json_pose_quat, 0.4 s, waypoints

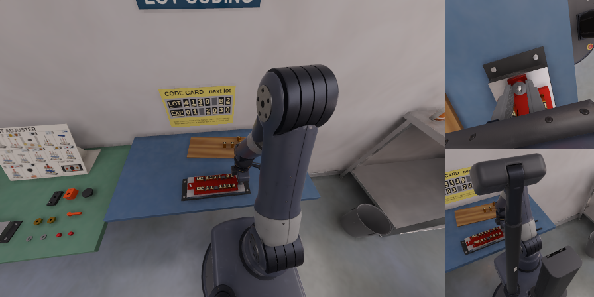R 354 23 48, 0 0 -100, -100 0 0, 23. Base. Head -6 50. Camera 17 145 713, 63 -7 -77, -11 -99 0
{"arm": {"position": [0.354, 0.023, 0.048], "rotation": [0.002, 0.707, -0.707, 0.001], "gripper": 0.023}, "base": [0.000, 0.000, 0.000], "head": [-0.109, 0.879]}

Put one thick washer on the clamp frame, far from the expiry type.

{"arm": {"position": [0.353, 0.023, 0.048], "gripper": 0.038}}
